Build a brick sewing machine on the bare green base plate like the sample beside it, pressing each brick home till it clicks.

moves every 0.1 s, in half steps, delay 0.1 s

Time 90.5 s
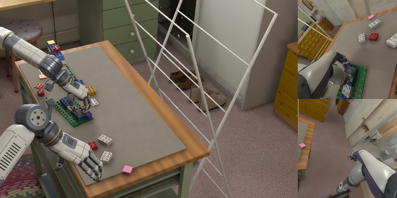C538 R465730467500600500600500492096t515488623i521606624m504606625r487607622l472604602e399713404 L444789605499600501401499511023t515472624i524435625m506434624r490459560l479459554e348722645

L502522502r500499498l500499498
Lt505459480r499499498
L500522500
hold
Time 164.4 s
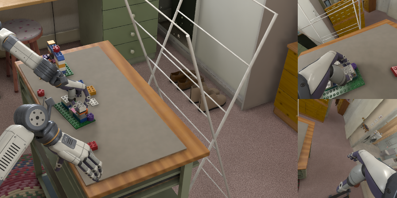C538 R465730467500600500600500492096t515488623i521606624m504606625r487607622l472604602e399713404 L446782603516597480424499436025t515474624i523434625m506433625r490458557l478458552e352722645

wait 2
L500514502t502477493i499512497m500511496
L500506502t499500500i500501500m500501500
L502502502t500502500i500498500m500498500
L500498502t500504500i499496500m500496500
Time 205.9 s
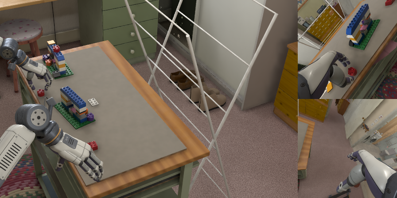C538 R465730467500600500600500492096t515488623i521606624m504606625r487607622l472604602e399713404 L394791647500600500401500487040t515481624i524426625m506426625r490460566l478461559e295711635

L502522500
L500526500
L500522500t500495500i500504500m500505500
L500516500
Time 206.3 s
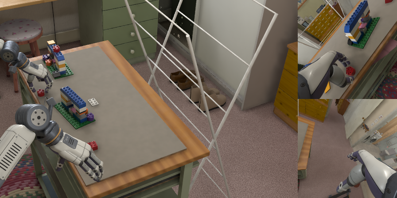C538 R465730467500600500600500492096t515488623i521606624m504606625r487607622l472604602e399713404 L394795647500600500401500487040t515481624i524426625m506426625r490460566l478461559e297711636

Li500504500m500505500
L500504500t500496500i500504500m500505500
Li500504500m500505500
Lt500497500i500504500m500505500
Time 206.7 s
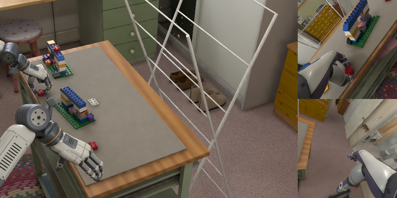C538 R465730467500600500600500492096t515488623i521606624m504606625r487607622l472604602e399713404 L395797647500600500401500487029t515476624i524431625m506432625r490460566l478461559e297712636

Lt500501500i500504500m500500499
Li500504500m500499499
Lt501496499i499500500m500503499
Lt501493499i500499500r500500498l501500498
Lr500500497
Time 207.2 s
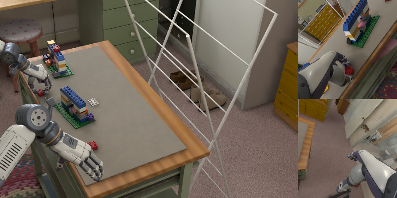C538 R465730467500600500600500492096t515488623i521606624m504606625r487607622l472604602e399713404 L395797647500600500401500487027t515476624i523434625m506433625r490460566l478461559e298712636

Lt500495499i500501499l501500497
Lr500500497
Lm500504499r500499498l500499498
Li500501500r500499498
hold
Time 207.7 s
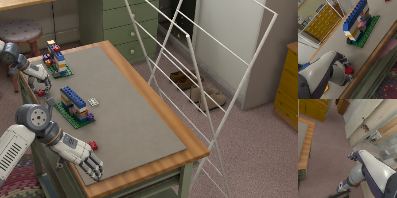C538 R465730467500600500600500492096t515488623i521606624m504606625r487607622l472604602e399713404 L395797647500600500401500487027t515475624i524433625m506434626r490459561l479460555e297712636

L500492500
L500478500
L506454497500496500500
L515428490500490500500e491494493
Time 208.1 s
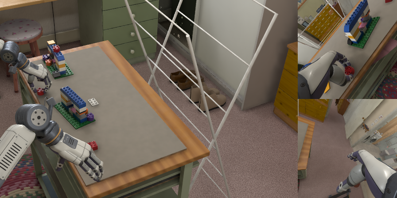C538 R465730467500600500600500492096t515488623i521606624m504606625r487607622l472604602e399713404 L395793647500600500401500486027t515475624i524433625m506434626r490459561l479460555e296710635

L529420477500480502500e498498498
L544434467500470502500e523506511
L556450459500462500500
L562458459500460500500
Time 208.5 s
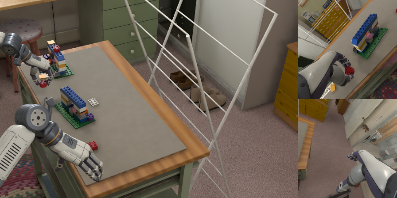C538 R465730467500600500600500492096t515488623i521606624m504606625r487607622l472604602e399714404 L401780642499600500404499471027t515475624i524433625m506434626r490459561l479460555e297711636

L562462459500458498500
L560462457500458498500
L558462457500460500500
L558462457500460500500
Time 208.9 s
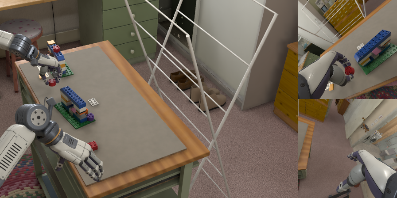C538 R465730467500600500600500492096t515488623i521606624m504606625r487607622l472604602e399714404 L415771632500600501418500443027t515475624i524433625m506434626r490459561l479460555e315714643

L560462457500460500500
L560462457500460500500
L558466459500460500500
L555470461500460500500
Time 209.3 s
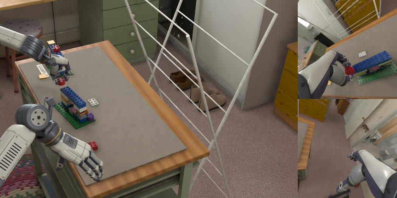C538 R465730467500600500600500492096t515488623i521606624m504606625r487607622l472604602e399714404 L425765625500600500434500425027t515475624i524433625m506434626r490459561l479460555e332717646

L546492468500468502500
L533522476500478502500
L516540488500488500500
L504536497
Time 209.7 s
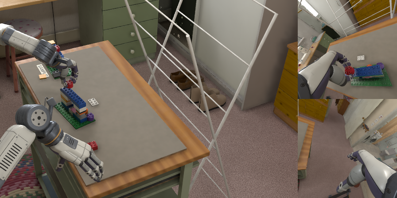C538 R466731467500600500600500492096t515488623i521606624m504606625r487607622l472604602e399714404 L434765619499600500450500413027t515475624i524433625m506434626r490459561l479460555e352721645

L500522500
L500510500500500500500
hold
hold
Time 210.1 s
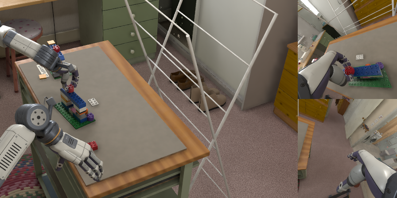C538 R465730467500600500600500492096t515488623i521606624m504606625r487607622l472604602e399714404 L434769619500600500452500412027t515475624i524433625m506434626r490459561l479460555e353722644

hold
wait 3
L500502498504500502500
L500506498505500505500
L500508498
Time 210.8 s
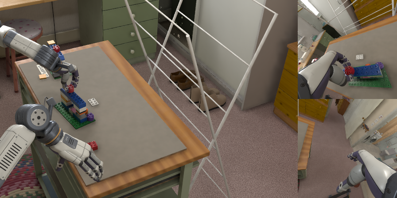C538 R465730467500600500600500492096t515488623i521606624m504606625r487607622l472604602e399714404 L434769619500600501452501413027t515475624i524433625m506434626r490459561l479460555e353722644

L500506500502500502500
L500506500
L500506500
L500506500
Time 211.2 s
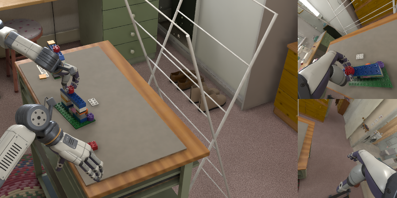C538 R465730467500600500600500492096t515488623i521606624m504606625r487607622l472604602e399714404 L434770619498600503451501413027t515475624i524433625m506434626r490459561l479460555e355723644

hold
hold
L500502500
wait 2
L500506500t500487497i499506499m500509497
L500510500t502472491i498513496m499515493l500500499
L500516500t504459482i497520493m499522489r500499498l500499498
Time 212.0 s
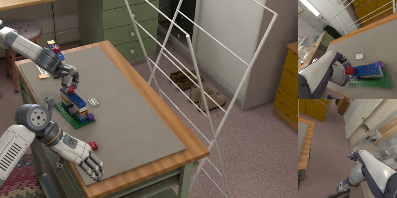C538 R465730467500600500600500492096t515488623i521606624m504606625r487607622l472604602e399714404 L434771618498600503451501413026t515475624i524434625m506434625r490459561l479460555e355723644

L500522500t505459481m499522489r500500497
L500524500r500499497l500499498
L500524500l500499498
L500524502t505460482r499499498
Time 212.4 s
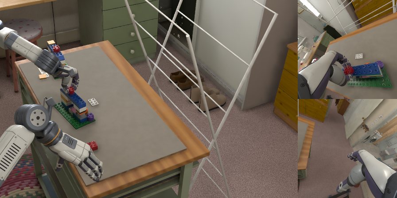C538 R465730467500600500600500492096t515488623i521606624m504606625r487607622l472604602e399714404 L434772618498600503451502413023t515473623i523435625m504435625r490458558l479459553e355723644

Lt506460481i498520493m501521491
hold
L500524502
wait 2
L502514502t502478493i498510497m500511496
L502504502t500501500i500501500m500501500
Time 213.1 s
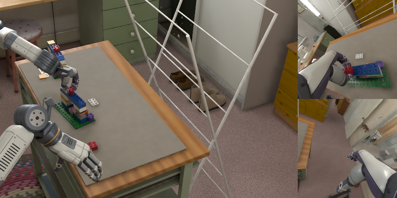C538 R465730466500600500600500492096t515488623i521606624m504606625r487607622l472604602e399714404 L434772618499600503452502412022t515472623i524435625m506434625r490458557l478458552e355723644

L502500502t500502500i500498500m500498500
L500498500t500503500i500496500m500496500
Lt500506500i500492500m500492500r500501502l500501501
L500496500t500506500i500492500m500493500r500501504l501503503
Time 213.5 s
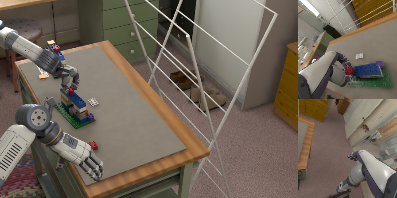C538 R465730467500600500600500492096t515488623i521606624m504606625r487607622l472604602e399714404 L434772618497600503451501413028t515476624i525433625m506432625r490458557l478458552e355723644

L500492500t500504500i499496500m500496500l500501503
L500484500t500500501r501503504l501502504
L500476500m500501500r501502504l501502503
L500472500l501501503
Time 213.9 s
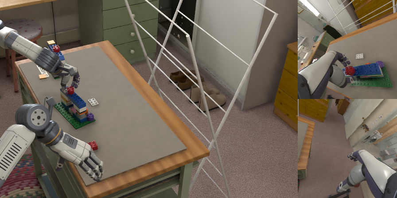C538 R465730467500600500600500492096t515488623i521606624m504606625r487607622l472604602e399714404 L434770618497600503451501413040t515481624i524426625m506426625r490459561l478460555e355723644

L500476500r500500502
L500484500
Lr499499501l500500501
Ll500500501
